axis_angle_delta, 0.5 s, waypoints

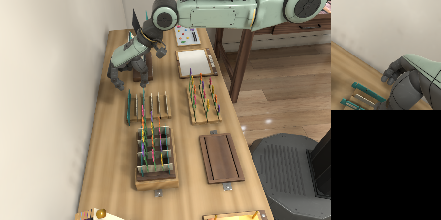R 796 169 139, 3 1 -100, 98 22 3, 54, tips 20 14 149, 31 86 150, 8 89 150, -14 49 80. Base. Camera 532 702 658, 18 -63 -75, -98 -21 -6

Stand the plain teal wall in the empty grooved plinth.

position: 1.8 0.4 -5.2; rotation: 0.11 -0.32 0.94 3.5; gripper: 2.0; thumb: 0.0 2.1 0.0; index: 0.0 -1.3 0.0; middle: 0.0 -1.5 0.0; ring: 0.0 0.0 0.0
base: 0.0 0.0 0.0
